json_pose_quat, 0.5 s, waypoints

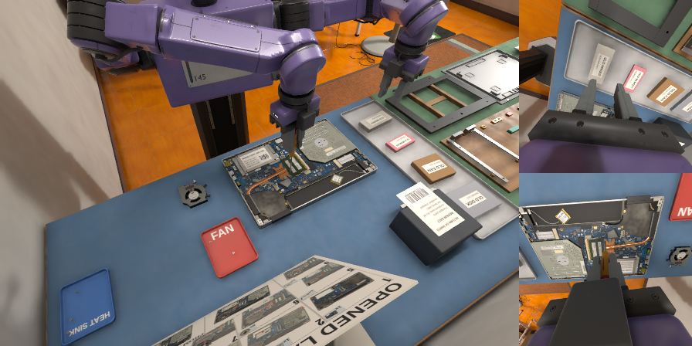R 443 96 939, 0 0 -100, 28 -96 0, 16. L 350 429 922, 0 0 -100, 93 37 0, 34. Base. Camera 846 -97 1390, -60 16 -78, 31 95 -4
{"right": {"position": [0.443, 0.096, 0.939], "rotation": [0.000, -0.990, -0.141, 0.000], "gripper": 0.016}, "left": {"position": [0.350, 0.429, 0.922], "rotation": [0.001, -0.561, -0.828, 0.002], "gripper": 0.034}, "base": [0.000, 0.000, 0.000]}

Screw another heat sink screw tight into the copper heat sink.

{"right": {"position": [0.445, 0.095, 0.934], "rotation": [0.000, -0.709, -0.705, 0.001], "gripper": 0.000}}
